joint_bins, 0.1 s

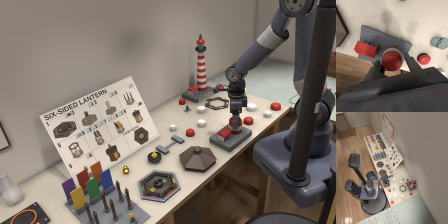R joints -35 21 120 0 40 -25, 295 168 80, -1 0 -100, 86 -51 -1, 68. Torso joints 526. Base. Camera -595 733 772, 82 -25 -52, -34 -94 -8

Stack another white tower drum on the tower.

128 128 128 128 128 128 163 128 128 128 128
